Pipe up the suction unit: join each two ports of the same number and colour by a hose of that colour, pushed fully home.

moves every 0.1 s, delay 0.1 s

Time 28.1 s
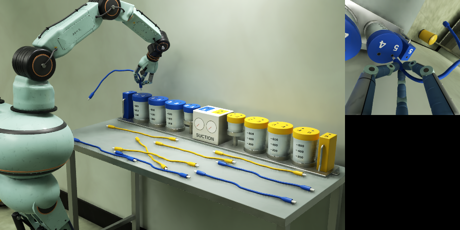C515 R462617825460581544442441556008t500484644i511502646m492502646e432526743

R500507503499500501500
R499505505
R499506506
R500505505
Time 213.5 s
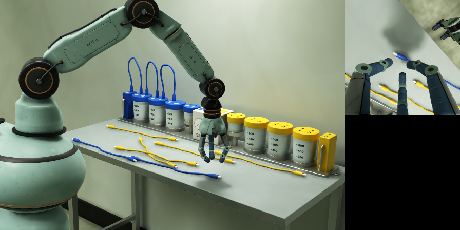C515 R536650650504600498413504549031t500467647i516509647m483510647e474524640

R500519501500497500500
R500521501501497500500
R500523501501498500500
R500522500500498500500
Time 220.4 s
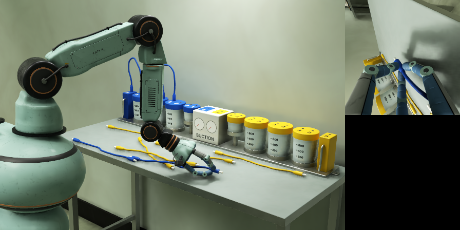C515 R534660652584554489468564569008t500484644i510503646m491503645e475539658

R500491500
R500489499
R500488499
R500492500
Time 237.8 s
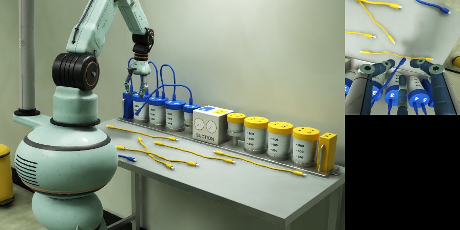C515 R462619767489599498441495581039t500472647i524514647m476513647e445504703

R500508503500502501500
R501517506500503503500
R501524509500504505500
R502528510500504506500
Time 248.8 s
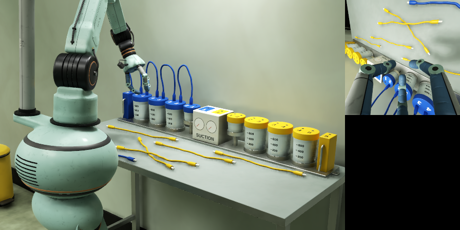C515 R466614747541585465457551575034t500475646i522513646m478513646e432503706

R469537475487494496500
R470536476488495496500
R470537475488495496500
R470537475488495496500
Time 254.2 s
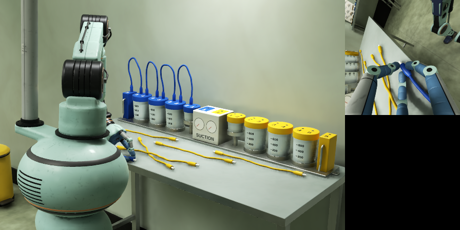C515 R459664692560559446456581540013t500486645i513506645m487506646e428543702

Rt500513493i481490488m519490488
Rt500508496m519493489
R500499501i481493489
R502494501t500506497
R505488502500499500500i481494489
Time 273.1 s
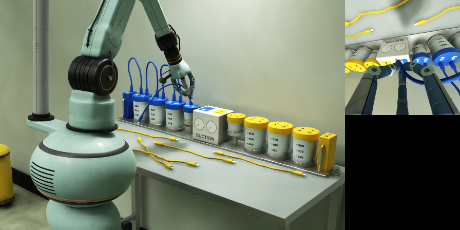C515 R518611742532591528480478595008t500486645i510504646m490505645e465494672

R516501506505488510500
R516501508505488510500
R516502509505486510500
R517502510505485510500
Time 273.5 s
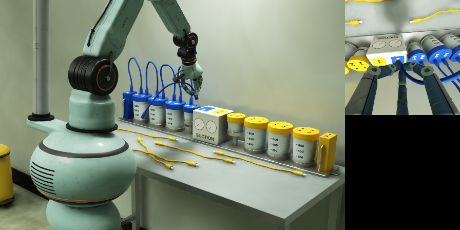C515 R525612746512592538467468589008t500486645i510504646m490505645e474498672

R517503511505485510500
R516503511504485509500
R516504511502484508500
R516505512502484507500
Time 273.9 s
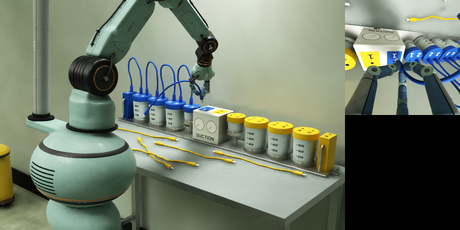C515 R532613750491590543453458578008t500486645i510504646m490505645e485507675

R516506512502483507500
R516506512501483506500
R513505510501486505500
R510504507501490504500
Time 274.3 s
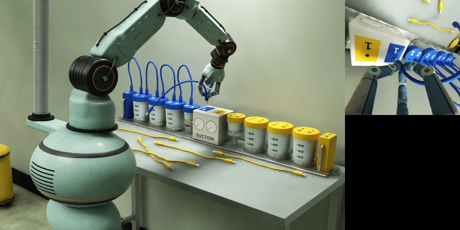C515 R538616755472587540440452564008t500486645i510504646m490505645e496521680

R506502504500494502500
hold
hold
hold
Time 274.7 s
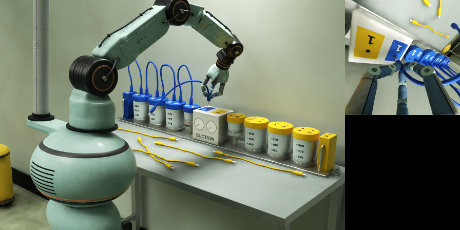C515 R539616756469587538437451560008t500486645i510504646m490505645e498525682

hold
hold
hold
hold
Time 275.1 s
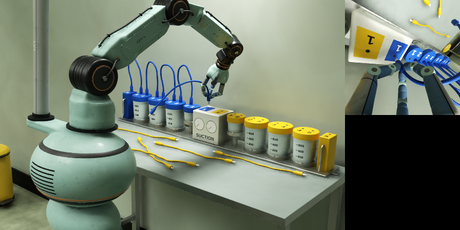C515 R539616756469587538437451560008t500486645i510504646m490505645e498525682

hold
hold
hold
hold
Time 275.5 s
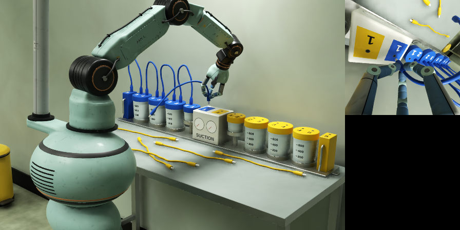C515 R539616756469587538437451560008t500486645i510504646m490505645e498525682

R500503500499500500500
R500505500497500500500
R500506501496500501500
R500506501496500501500
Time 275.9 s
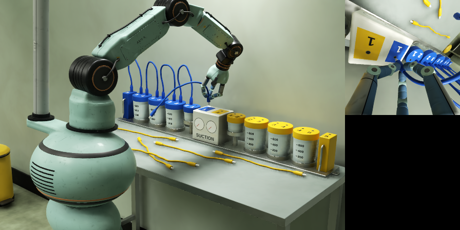C515 R539618756468588535437453562008t500486645i510504646m490505645e499527683

R500506503
R500506505
R500506505
R500505505
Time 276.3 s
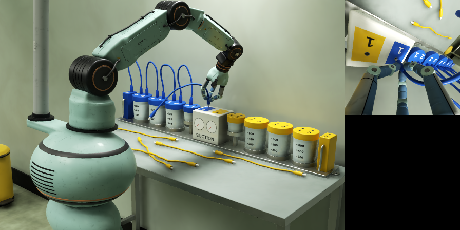C515 R539621758468589533438454563008t500486645i510504646m490505645e499530684

R499505505
R499505504
R500503502
hold
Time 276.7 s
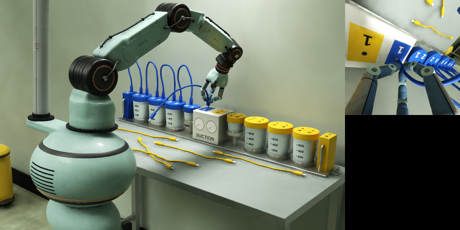C515 R539622759468589533438454563008t500487645i510505646m490506645e500532685

hold
hold
hold
hold
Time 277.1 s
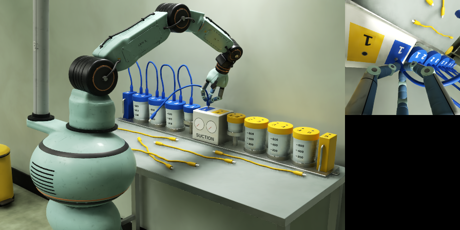C515 R539622759468589533438454563008t500487645i510505646m490506645e500532686

hold
hold
hold
hold
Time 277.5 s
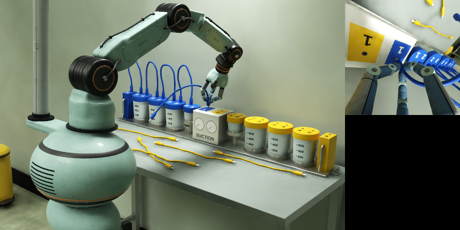C515 R539622759468589533438454563008t500487645i510505646m490506645e500532686

hold
hold
R500503501
R500504500
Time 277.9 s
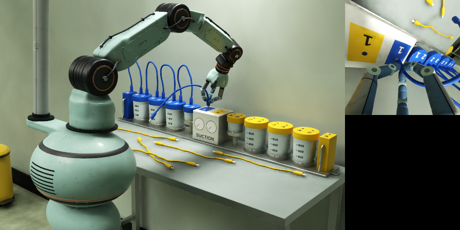C515 R539622759468589533438454563008t500487645i510505646m490506645e500532686

R501505499501500503500
R502505499502500505500
R503505499502500506500
R503505499502500506500
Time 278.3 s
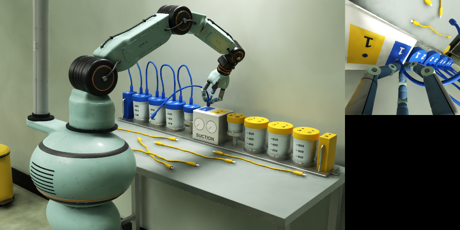C515 R540623759463586535440449562008t500487645i510505646m490506645e502534685

R502504500501500505500
hold
hold
hold
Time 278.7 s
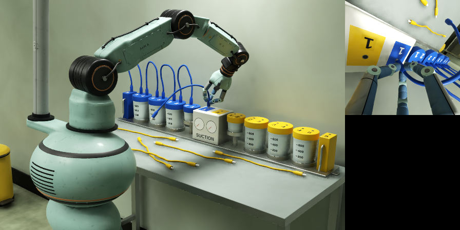C515 R540623758460584536442446562008t500487645i510505646m490506645e503537685

hold
hold
R500504501t500524484i467482470m532481471
R500507501t500530478i461478460m538478461
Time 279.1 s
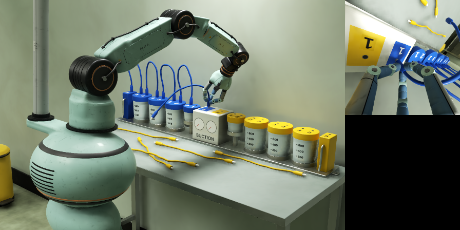C515 R540623758460584536442446562008t500487645i510505646m490506645e503537685

R500509501t500531477i461478458m538477459
R500511501t500531476i460477456m539476457
R500511500t500531476i459477455m540476456
R499513500t500531476i459476454m540476455
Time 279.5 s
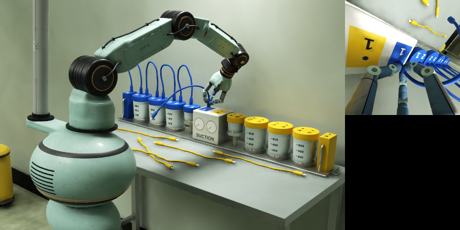C515 R540624758460584536442446561007t500489643i510506646m491507645e504538685

R499513501
R500514501
R500515501
R500516501
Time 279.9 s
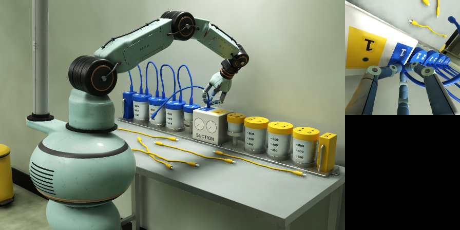C515 R540625758460584537442446561007t500490642i510506646m491508645e504539685

hold
R499514501
hold
R499515501
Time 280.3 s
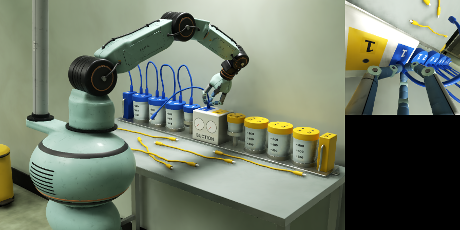C515 R540626758460584537442446561007t500491642i510507646m491509645e504539685

hold
hold
hold
hold
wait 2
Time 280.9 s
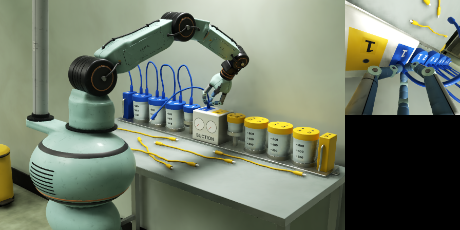C515 R540626758460584537442446561007t500491642i510508646m491509645e504539685

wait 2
R499506501t500527479i459475455m539474456
R499498501t500517489i469481472m529480473
R499498501t500497500i494495493m505494494
R500497501t500484504i512506501m487505501
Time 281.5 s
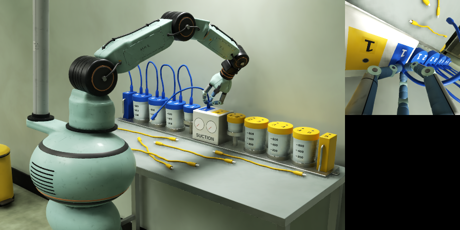C515 R540625759460584536443446562007t500489643i510506646m491507645e504538685

R501492500t500483504i514509501m485507501
R501485499t500484503i515510502m483509502
R496478498500500499500t500494501i507505501m492504501
R489473497498501498500t500499500m498501501
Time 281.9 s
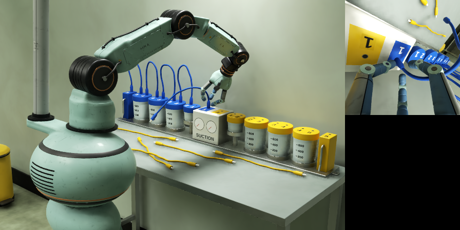C515 R540621758460584536442446562040t500471647i524514646m476514646e502534684

R475472497496501497500t500502500i499499500
R463472496495501496500t500502500m502499500
R456474496494502495500
R455476495493502495500
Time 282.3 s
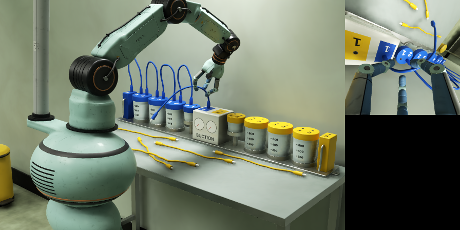C515 R528608757465588532441453566039t500472647i524514646m476514647e490516682

R454481495491502494500
R452486495490502492500
R450492495489503491500
R450499494488503491500
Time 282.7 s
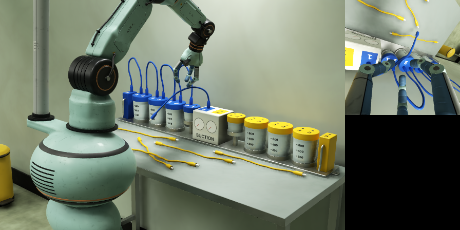C515 R508601755476595521439469573039t500473647i524513646m476513647e474502679

R452509493488503491500
R455519492489503492500
R464530491491502494500
R472537490493502495500
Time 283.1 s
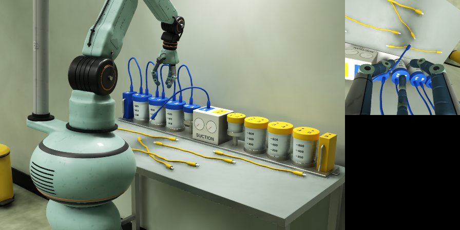C515 R488606751490599506440489580039t500473647i524513646m476513647e463499681

R480532492495501496500
R485524494497501498500
R492513496
R498504498
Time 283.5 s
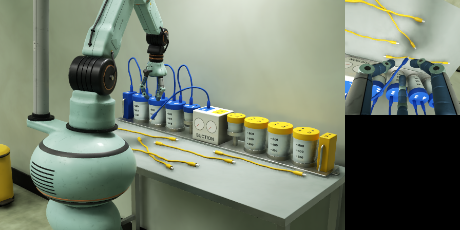C515 R480619748494600499442498581039t500473647i524513646m476513647e461501685

R500501500500500500500
hold
hold
hold
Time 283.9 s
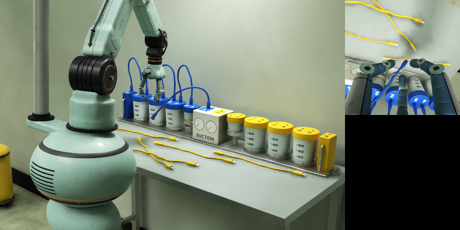C515 R480620748494600499442498581039t500473647i524513646m476513647e461501686

R501507504500501502500
R502515510500502505500
R502522514500502507500
R502525515500502507500
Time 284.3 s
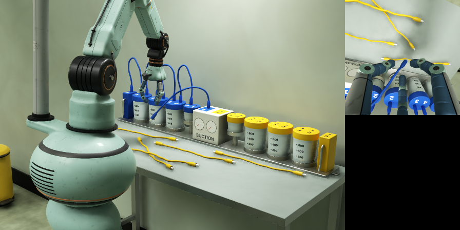C515 R480624751490599499444495582039t500473647i524513646m476513647e464507690

R503528512500502506500
R504529509501502504500
R503524505501501502500
R502516502
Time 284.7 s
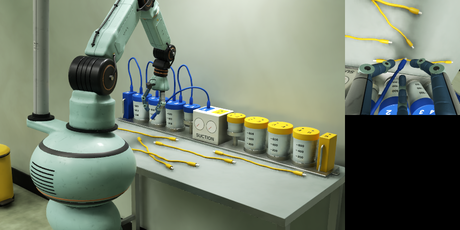C515 R481636756482598500446491584039t500473647i524513646m476513647e468516697

R501509501
hold
hold
hold
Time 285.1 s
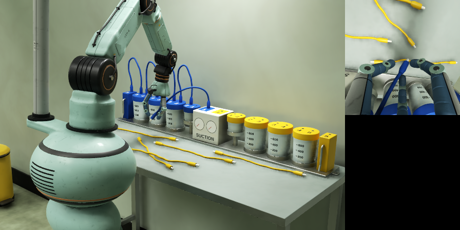C515 R482639756482598500446490584039t500473647i524513646m476513647e469517698

R499503500500502499500t500512500i490495500m510494500
R499505501500503498500
Rt500513500i490494500m511494500
Rt500506500i494496500m505497500
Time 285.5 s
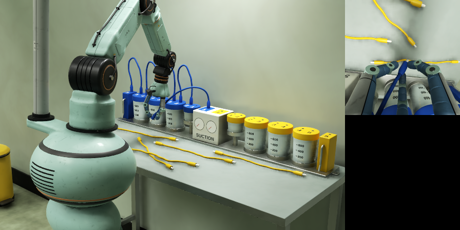C515 R481640757483599500448491585018t500484647i515509647m485508647e468518698

Rt500505500i496497500m505497500
R500501500500500502500t500507496i491495495m509495495
R501501500500500507500t500522487i474485481m527485480
R502501500500500511500t500531477i463479465m537479464
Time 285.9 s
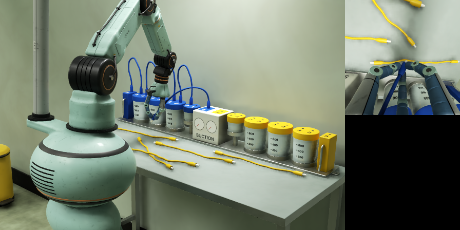C515 R481640756479598500449489585010t500488646i512507646m489507646e470519699

R502500500500500508500t500529479i465480468m534480468
Rt500530478i464480466m535479466
Rt500532476i461478461m538478461
Rt500533474i460477458m539477458
